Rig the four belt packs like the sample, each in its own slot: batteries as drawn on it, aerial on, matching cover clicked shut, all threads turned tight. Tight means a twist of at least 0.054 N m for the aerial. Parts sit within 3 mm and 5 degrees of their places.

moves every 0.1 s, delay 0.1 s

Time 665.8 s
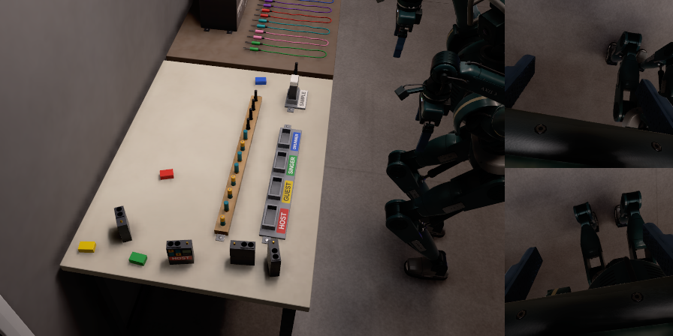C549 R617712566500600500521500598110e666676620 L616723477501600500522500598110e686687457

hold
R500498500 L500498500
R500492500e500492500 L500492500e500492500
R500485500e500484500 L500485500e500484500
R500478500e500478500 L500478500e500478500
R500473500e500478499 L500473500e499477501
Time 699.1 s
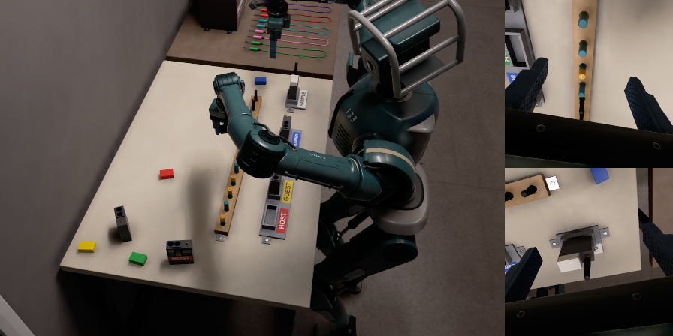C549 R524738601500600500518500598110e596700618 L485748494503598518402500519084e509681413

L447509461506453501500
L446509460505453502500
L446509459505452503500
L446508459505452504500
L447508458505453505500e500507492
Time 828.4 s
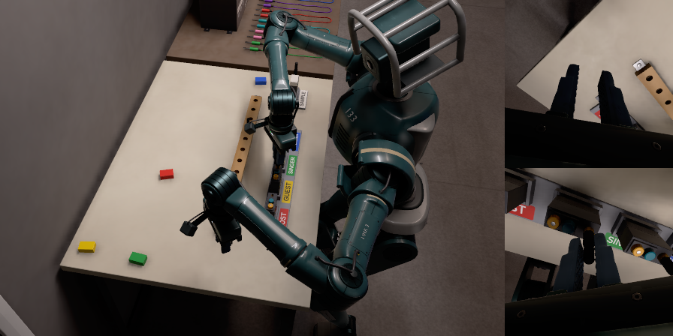C549 R523754482500600500465500594011e525692557 L488740400500600500458500591022e546707358

R500500500500562500500e505484497
R500501500500562501497
R500501500501562501500
R500500500501562500500
R499501500501562500500e507483495
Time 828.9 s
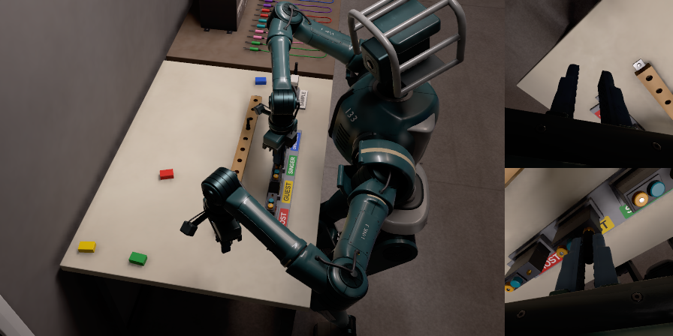C549 R523754482500600500564500577010e527684556 L488740400500600500458500591022e546707358

R500501500501563500500
R500501500501563501500
R500501500501562501500
R500501500500562500500e510480492
R500501500500562500500
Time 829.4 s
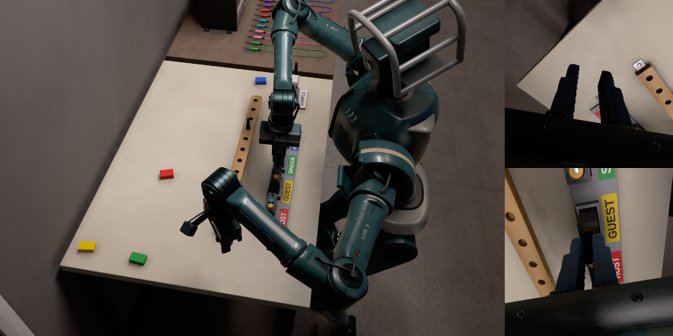C549 R523754482500600500594500466010e532674552 L488740400500600500458500591022e546707358

R500500500501562500500
R499500500501562500500
R499500500501562501500
R499501501501562501500e517478484
R499500501501562501500
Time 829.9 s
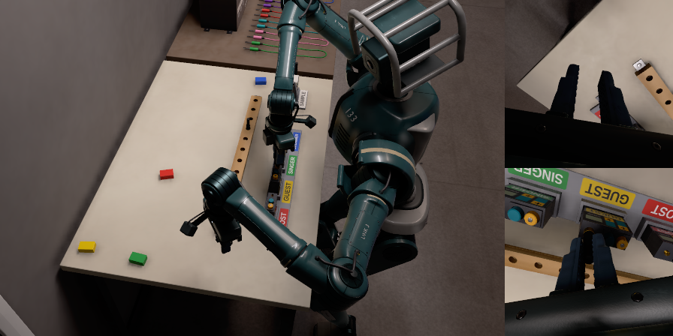C549 R523754482500600500512500401010e539663546 L488740400500600500458500591022e546707358

R499500501501562500500
R499500500501562500500
R500500500501562501500
R500500500501558501500
R499500500500537501500
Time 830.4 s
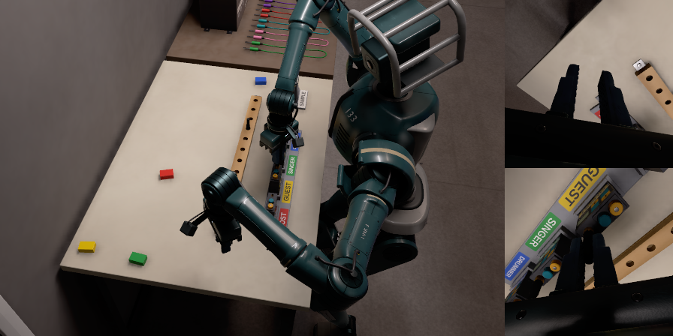C549 R523754482500600500416500445010e548654537 L488740400500600500458500591022e546707358

hold
R499500500500502500500
hold
hold
R500500500500475501510
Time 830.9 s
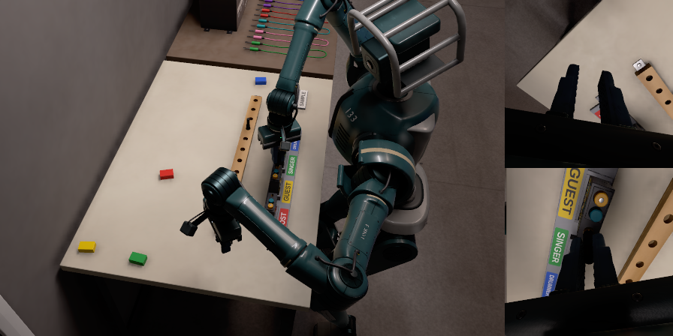C549 R523754482501600500406501465010e549653535 L488740400500600500458500591022e546707358

R500500500500450501500
R500501500500439500500
R500501500500438500500
R501500500499438500500
R501500500499438499500
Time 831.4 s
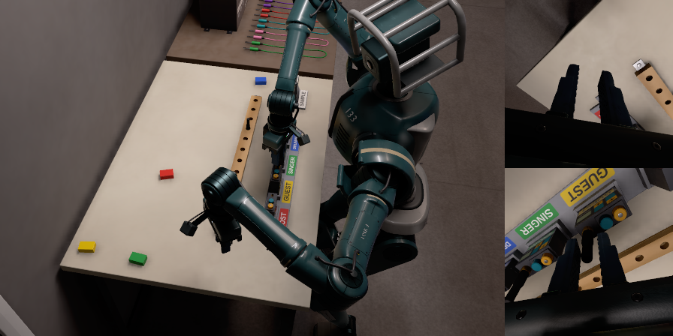C549 R523754482500600500468500405020e540662545 L488740400500600500458500591022e546707358

R500500500500438499500e485519514
R500500500500438500500
R500500500500438500500
R500500500500438500500
R500500500499438499500
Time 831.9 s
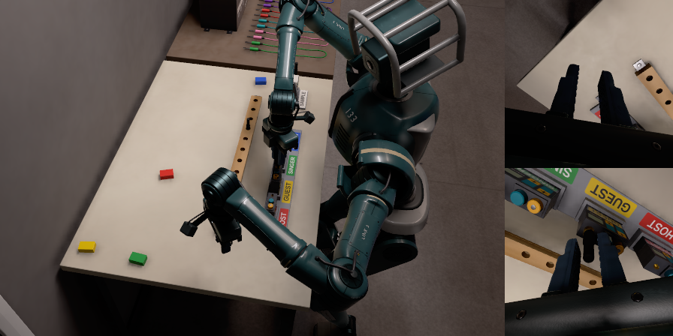C549 R523754482500600500562500422020e534670550 L488740400500600500458500591022e546707358

R501500499499438499500e490518507
R500501500499438500500
R500500500500438500500
R500500500500438500500
R500500499500438500500e494515503
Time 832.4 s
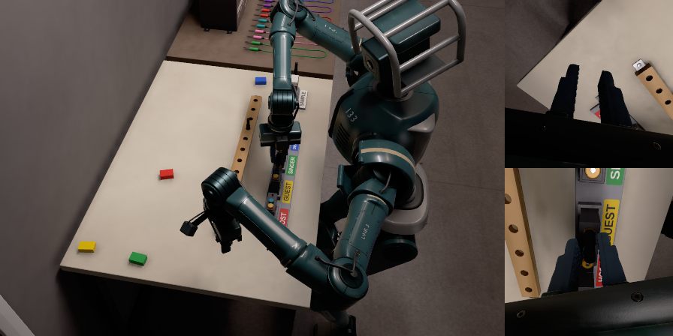C549 R523754482500600500595500532020e528682555 L488740400500600500458500591022e546707358

R501501500500438499500
R501500500500438499500
R500500500499438499500e495514503
R499500500499438500500
R500500500500438500500
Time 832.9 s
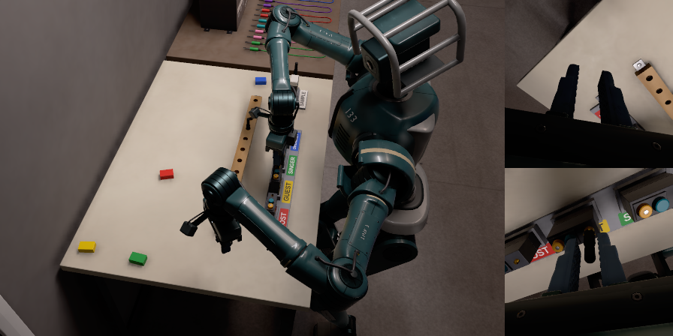C549 R523754482500600500525500597020e526688556 L488740400500600500458500591022e546707358

R500500500500447500488
R500500500500488500500
R500500500500532500500e503491499
R500500500501556500500
R500500500501562500500
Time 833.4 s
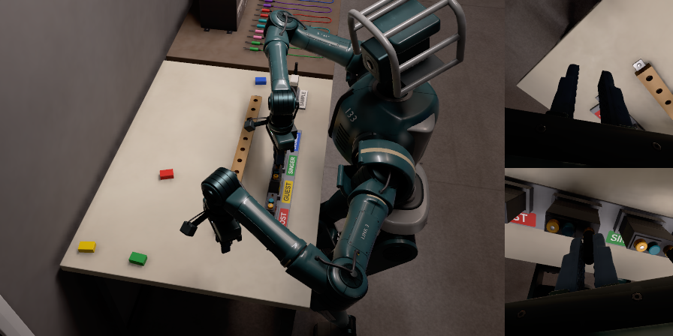C549 R523754482500600500492500600010e525690557 L488740400500600500458500591022e546708358

R500500500500562501497
R500501500500562501497e506483497
R500501500500562500500
R500501500501562500500
R500501500501562500500
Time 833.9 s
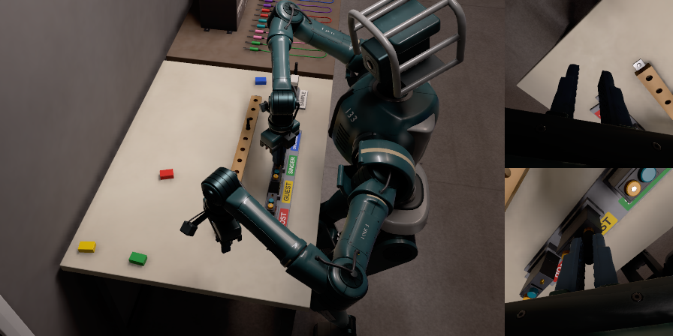C549 R523754482500600500585500552010e528682555 L488740400500600500458500591022e546707358

R500501500501562500500e508481493
R500501500501563500500
R500501500501563501500
R499501500501562501500
R499501500500562500500e512480490
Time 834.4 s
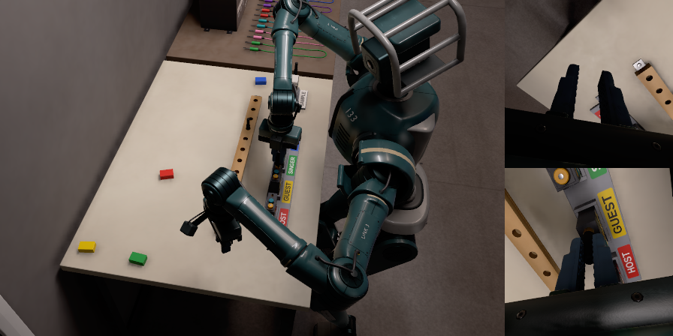C549 R523754482500600500584500446010e533673552 L488740400500600500458500591022e546707358

R499500500500562500500
R499500500501562501500
R499500500501562501500
R499500500501562501500
R499500501501562500500
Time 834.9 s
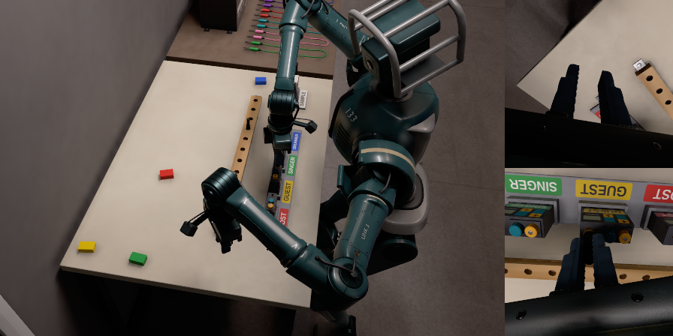C549 R523754482500600499490499401010e540662545 L488740400500600500458500591022e546707358

R499500501501562500500
R500500501501562501500
R500500500501557501500
R499500500500537501500
R499500500
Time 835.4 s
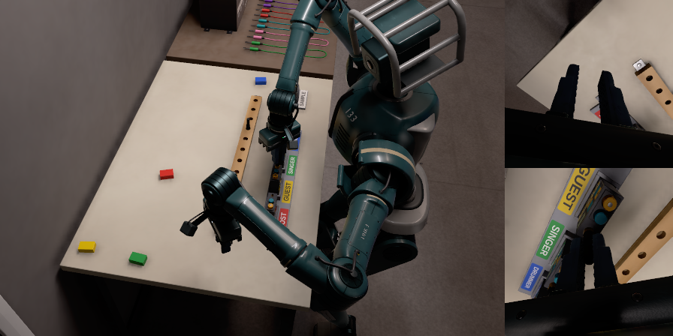C549 R523754482500600500412500453010e547655538 L488740400500600500458500591022e546707358

hold
hold
R500500500500476500510
R500500500500452500500
R500501500500439500500
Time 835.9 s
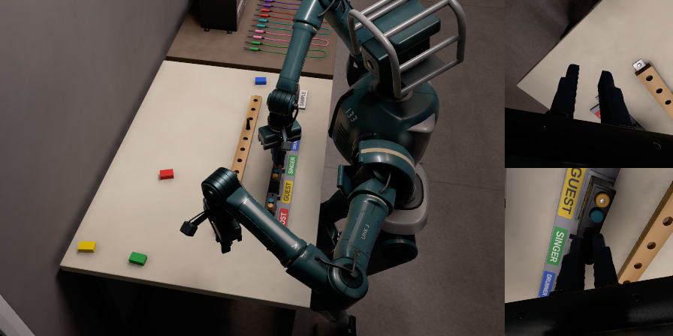C549 R523754482500600500416500445016e545657540 L488740400500600500458500591022e546707358

R500501500500438500500e483517516
R500500500500438500500
R500500500499438500500
R500500500499438500500
R501500500500438500500
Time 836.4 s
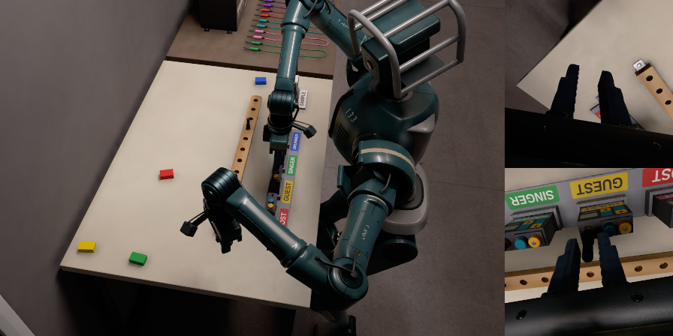C549 R523754482500600500500500400020e538664547 L488740400500600500458500591022e546707358

R501500500500438500500e487519509
R500501500500438499500
R500501500500438499500
R500500499499438500500e491518507
R500499499499438500500
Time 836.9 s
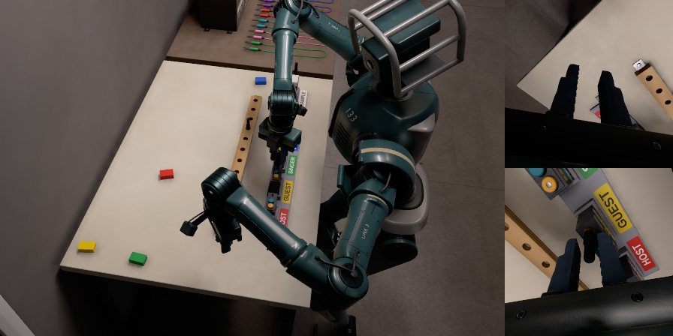C549 R523755482500600500594500466020e530677553 L488740400500600500458500591022e546707358

R500500500500438500500
R500501500500438499500
R500500500500438499500e494515504
R500500500500438499500
R500500500499438500500
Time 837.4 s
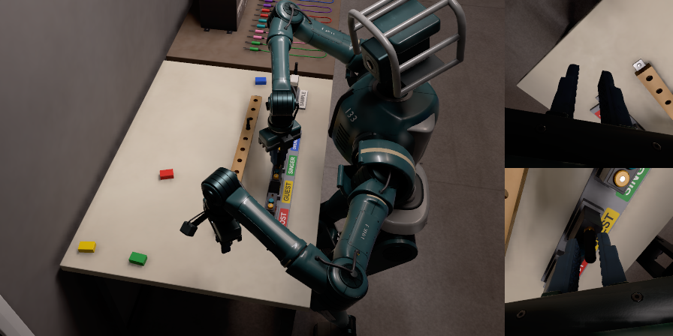C549 R523754482500600500572500569020e527686556 L488740400500600500458500591022e546707358

R500500500499438500500
R500500500500438500500e496511502
R500500500500438500500
R501500499500438499500
R500501500500439499500
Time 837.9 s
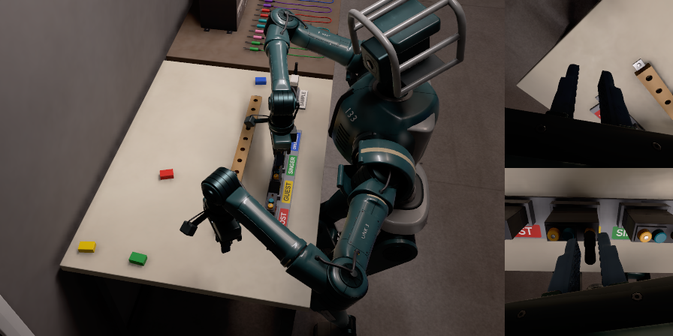C549 R523754482500600500471500596020e524693557 L488740400500600500458500591022e546707358

R500500500500447500488e498508500
R500500500500487500500
R500500500500531500500
R500500500500556500500
R500500500500562501497e504486499
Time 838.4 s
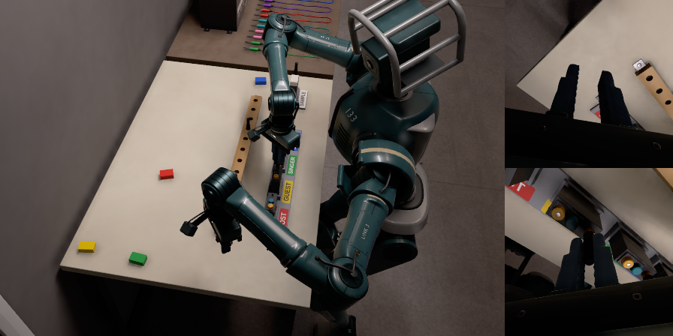C549 R523754482500600500450500587010e524693557 L488740400500600500458500591022e546707358

R500500500501563501497
R500500500501562500497
R500500500500562500500e505485498
R500501501500562500500
R500501500501562500500
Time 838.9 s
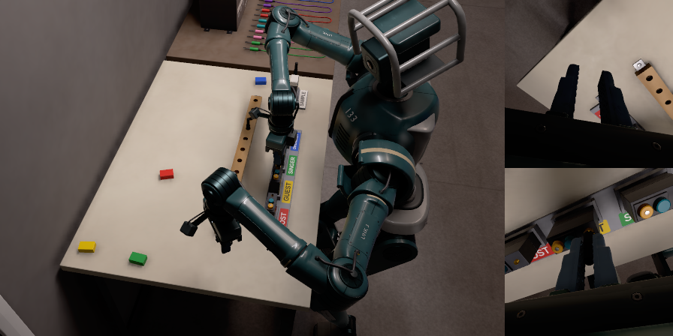C549 R523754482500600500555500583010e527686556 L488740400500600500458500591022e546707358

R500501500501562500500
R500501500501562500500e508480494
R500501500501562500500
R500501500501562501500
R500501500501563501500
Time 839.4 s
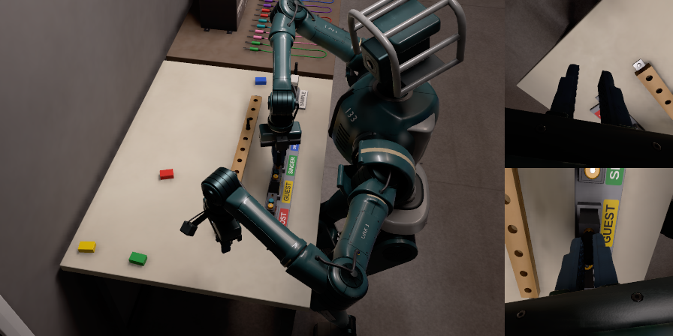C549 R523754482500600500600500499010e529679554 L488740400500600500458500591022e546707358

R500501500501562500500
R499501500501562500500
R499501500501562500500e513479489
R499500500501562501500
R499500500501562501500
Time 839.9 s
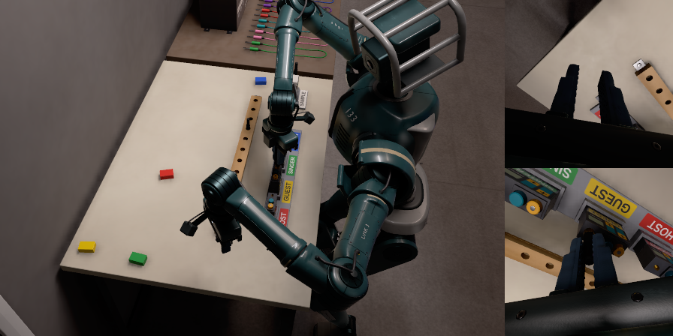C549 R523755482501600500533499406010e536667549 L488740400500600500458500591022e546708358

R499500500501562501500
R499500501501562501500
R499500501501562501500
R500500501501562500500
R500500500500558500500
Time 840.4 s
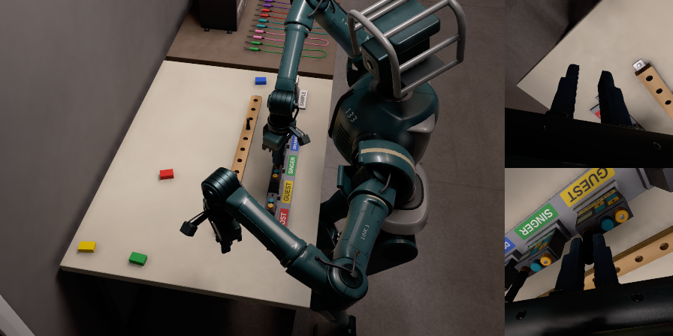C549 R523755482500600500431500428011e545657540 L488740400500600500458500591022e546707358

R500500500500538500500
hold
R499500499500503500500
hold
R499501500500500500509 L499501500500499499519
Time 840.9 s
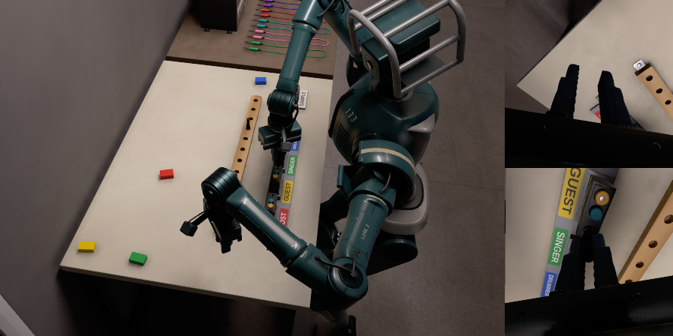C549 R523755482500600500406500465010e548655537 L488740400500600500458500591022e546707358

L493504502501493497500
R500499500 L484508506503484495500
R500490500 L470515512507471492500
R500478502 L459521516510461490500
R500465513 L451524519513454489500
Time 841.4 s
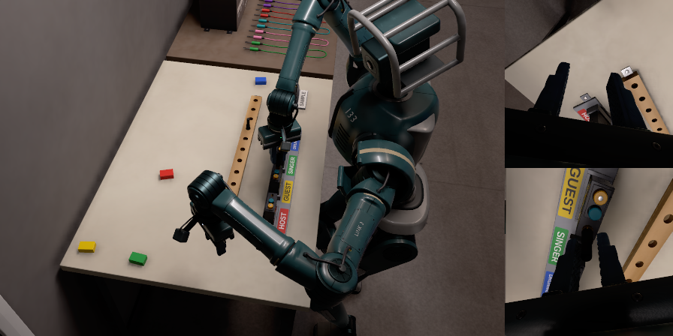C549 R523752482500600500406500465019e549653539 L479744403508599508433499574041e536706364

R500458528 L447524521515452491500
R501465546 L445523521517451494500e476505518
R501477559 L444523521518451497500
R501487565e518507565 L442523519518450501500
R501492566e514520572 L440524519518450504500
